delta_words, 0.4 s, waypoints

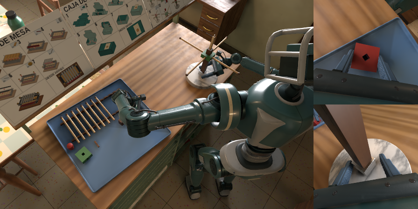R 327 1057 920, -85 52 -6, -7 0 100, 67. L -17 1067 603, 58 82 -2, -4 0 -100, 57. Base. Camera 1916, 4 84 54, 100 -4 0

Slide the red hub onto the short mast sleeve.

R right 4 down 26 near 2 tipright 3 L right 13 up 72 away 17 cw 1 tipleft 1 close 10 B500500500
